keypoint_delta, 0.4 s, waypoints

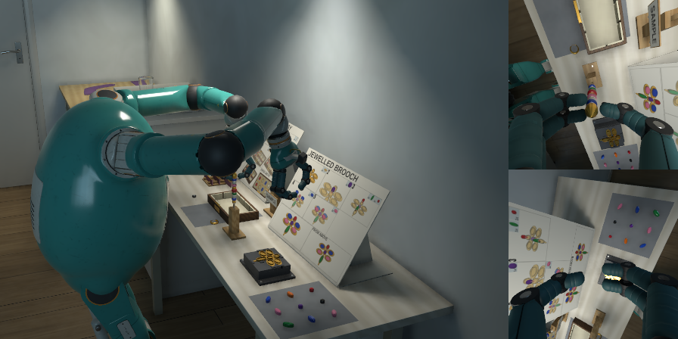R 123 577 1409, 33 94 6, -70 29 -65, 22, tips 0 -20 130, 12 19 131, -12 19 130. L -51 653 1707, -1 100 0, 100 1 8, 15, tips 0 17 129, 12 -16 131, -12 -16 131. Base. Camera 846, 1 34 94, 100 -2 0

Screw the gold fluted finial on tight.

R500500500503499503497501497t500500500i500499500m500500500 L500500500499500518501501483t500500500i500500500m500500500
